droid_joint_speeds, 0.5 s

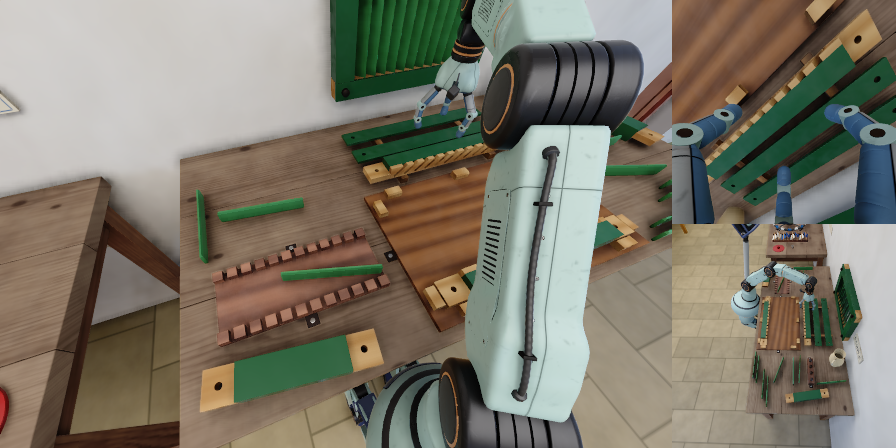R joints 30 32 53 5 87 -46, 516 -281 143, -1 0 -100, 96 29 -1, 103, tips 0 -60 146, 51 30 147, -51 30 147. Torso joints 194. Base. Head -20 54. Camera 46 185 520, 55 -20 -81, -34 -94 0

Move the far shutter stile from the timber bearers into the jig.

[0.09, 0.35, -0.35, 0.02, 0.00, 0.43, 0.27, 0.000, 0.000, 0.000, 0.000, 0.000, 0.000, 0.000, 0.000, 0.000, 0.000, 0.000, 0.000, 0.000, 0.00, 0.00]
